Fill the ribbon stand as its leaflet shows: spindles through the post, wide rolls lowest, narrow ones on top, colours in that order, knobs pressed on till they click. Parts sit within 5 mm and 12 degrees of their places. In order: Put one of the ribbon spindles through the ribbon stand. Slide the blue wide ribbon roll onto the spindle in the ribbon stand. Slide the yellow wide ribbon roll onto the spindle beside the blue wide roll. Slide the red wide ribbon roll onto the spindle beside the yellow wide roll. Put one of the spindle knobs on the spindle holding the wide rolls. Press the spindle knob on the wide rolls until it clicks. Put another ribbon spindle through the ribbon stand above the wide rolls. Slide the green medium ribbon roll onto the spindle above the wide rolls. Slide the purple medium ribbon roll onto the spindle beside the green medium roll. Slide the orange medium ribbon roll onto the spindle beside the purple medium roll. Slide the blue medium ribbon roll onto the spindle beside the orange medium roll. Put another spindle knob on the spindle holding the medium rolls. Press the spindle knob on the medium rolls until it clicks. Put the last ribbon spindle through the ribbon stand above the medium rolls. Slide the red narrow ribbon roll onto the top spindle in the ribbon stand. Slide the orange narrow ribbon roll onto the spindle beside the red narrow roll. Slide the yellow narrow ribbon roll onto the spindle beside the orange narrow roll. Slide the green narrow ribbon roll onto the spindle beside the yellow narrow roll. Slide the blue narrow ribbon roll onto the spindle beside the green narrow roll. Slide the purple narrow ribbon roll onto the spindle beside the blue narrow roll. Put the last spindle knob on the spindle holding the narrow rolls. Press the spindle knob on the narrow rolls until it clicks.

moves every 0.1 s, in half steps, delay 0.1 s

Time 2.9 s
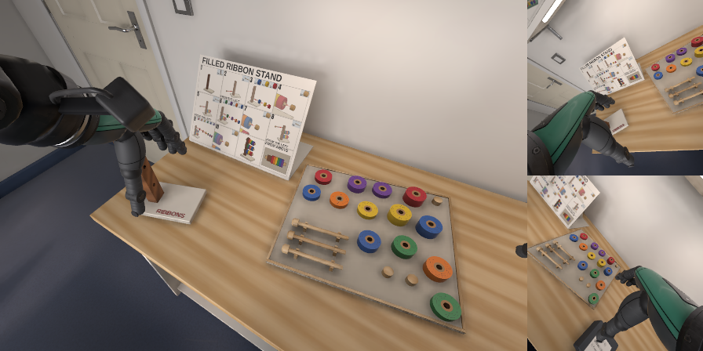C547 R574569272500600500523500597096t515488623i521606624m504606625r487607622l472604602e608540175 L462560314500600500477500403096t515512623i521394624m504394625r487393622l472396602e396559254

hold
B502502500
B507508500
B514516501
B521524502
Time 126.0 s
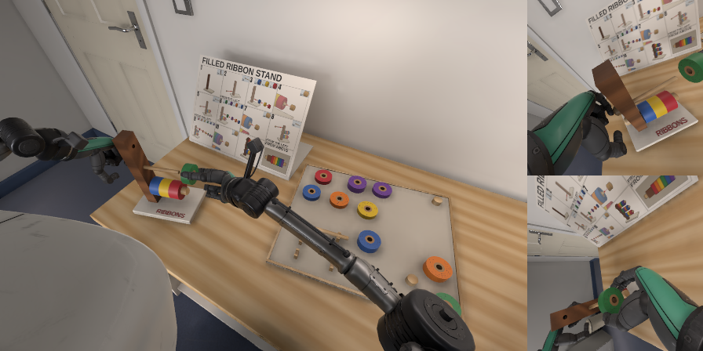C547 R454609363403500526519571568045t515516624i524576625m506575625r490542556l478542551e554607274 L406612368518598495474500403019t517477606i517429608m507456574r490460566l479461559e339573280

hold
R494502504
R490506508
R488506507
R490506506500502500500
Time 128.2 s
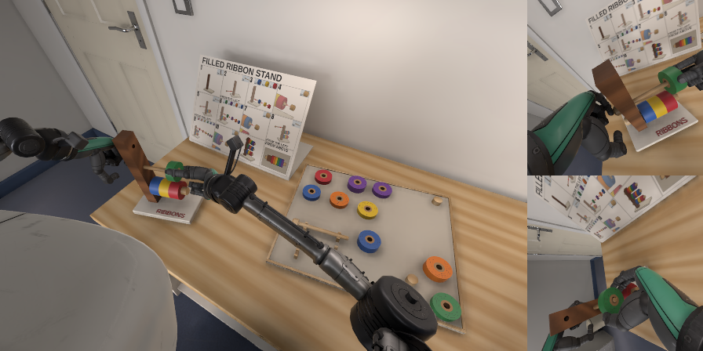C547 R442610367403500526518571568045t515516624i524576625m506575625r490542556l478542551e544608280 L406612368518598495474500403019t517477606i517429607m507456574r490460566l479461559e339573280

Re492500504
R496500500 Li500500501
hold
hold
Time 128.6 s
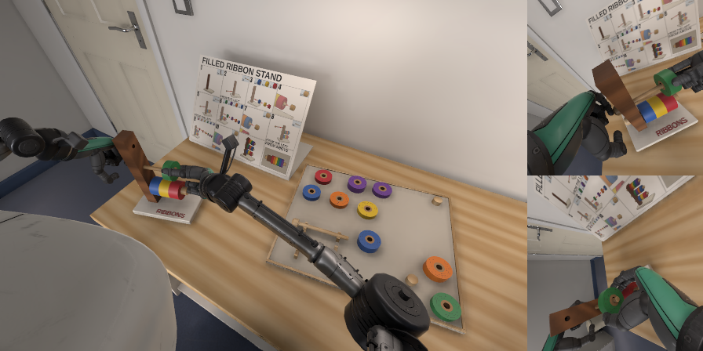C547 R441610367403500526519571568045t515516624i524576625m506575625r490542556l478542551e543608280 L406612368518598495474500403019t517477606i517429608m507456574r490460566l479461559e339573280

R500498500
Rt500509499i500495500m500496499
Rt500499500i500499500m500499500 Li500501499
Ri500501500m500501500
Rt500499500i500502500m500502500
Rt500499500i500503500m500503500
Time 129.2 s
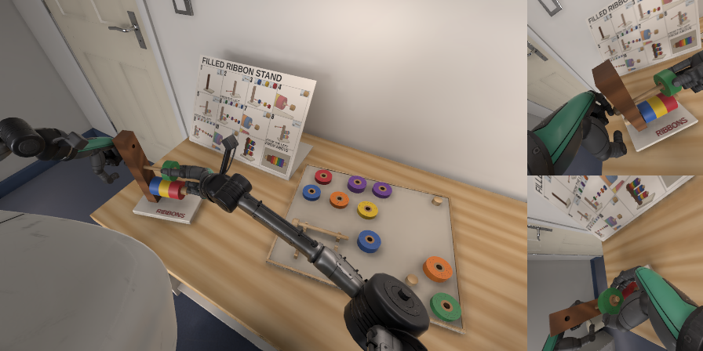C547 R441610367403500526519571568048t515514624i524577625m506577625r490542556l478542551e543608280 L406612368518598495474500403019t517477606i517430607m507456574r490460566l479461559e339573280

Rt500498500i500503500m500503500
Rt500496500i500504500m500505500r500500503l501498502
Rt500497500r500499504l501498503
Rt500499500i500502500m500502500r500497504l500498506
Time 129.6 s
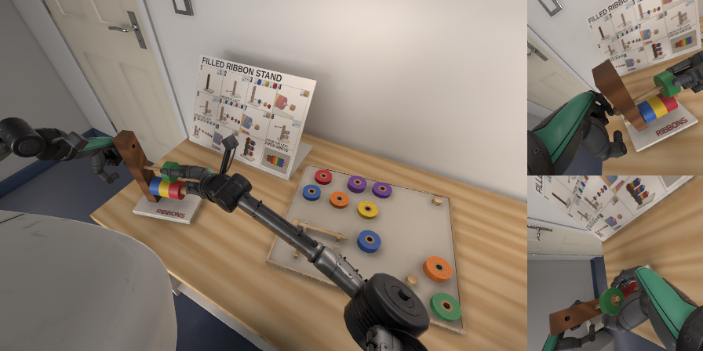C547 R441610367403500526519571568055t515511624i524581625m507582625r490542558l479540552e543608281 L406612368518598495474500403019t517477606i517430607m507456574r490460566l479461559e339573280

Rr500499505 Li500500501
Ri500501500r500500504
Rr500501503l501500502 Li500499501
Rr500500502l501500502
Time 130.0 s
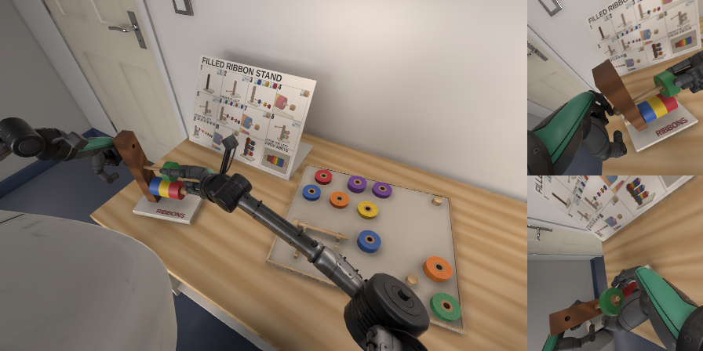C547 R441610367403500526519571568057t515511624i524582625m507583625r490540564l478539558e543608280 L406612368518598495474500403019t517477606i517430608m507456574r490460566l479461559e339573280

Rr500500502
R512500497
R528498491 Li500500499
R555498489500500496500
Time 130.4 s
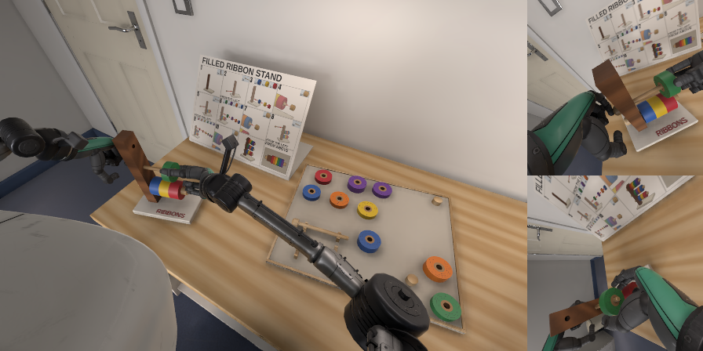C547 R442610367403500526519571568057t515511624i524583625m507583625r490540566l479539559e543608280 L406612368518598495474500403019t517477606i517429608m507456574r490460566l479461559e339573280

R579498488501498488500e561476475
R594500493501494480500e569460475
R600502501501490470500
R602502509502490464500
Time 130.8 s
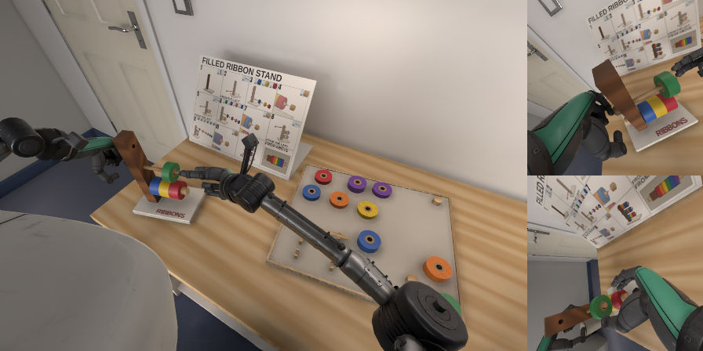C547 R456610365403507525523569568057t515511624i524583625m507583625r490540566l479539559e554604276 L406612368518598495474500403019t517477606i517429607m507456574r490460566l479461559e339573280

R599502513502490462500
R599504515500490462500
R597504515500490462500
R598502513500488462500
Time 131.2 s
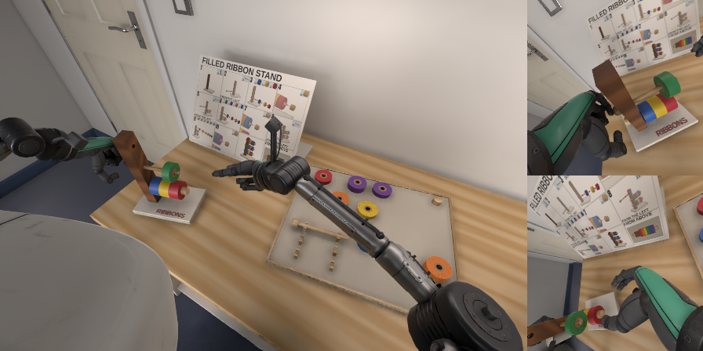C547 R479612367407534517536561571057t515511624i524583625m507583625r490540566l479539559e564594272 L406612368518598495474500403019t517477606i517429607m507456574r490460566l479461559e339573280

R596502513502488462500e518462493 Li500501501
R595502515502490462500
R598502513502490460500
R596504513500490460500
